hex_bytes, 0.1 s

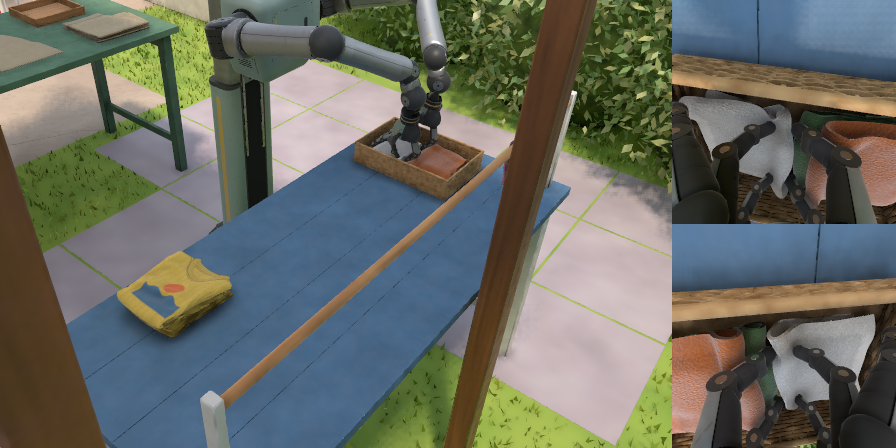R 251 1083 1777, -4 99 15, -80 -12 59, 19, tips 0 -19 145, 23 102 129, 0 18 147, -23 102 130. L 314 1086 1863, -16 99 -1, 79 12 -60, 17, tips 0 18 145, 23 -101 130, 0 -17 146, -23 -102 130. Base. Camera 1908, 2 61 79, 100 -3 0

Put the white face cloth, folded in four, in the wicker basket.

8047E97FB82B7FF7FDD028008008008008008008008008008008008007FA8067FC7D4803805C91800800800800800800800800800800800800800800800
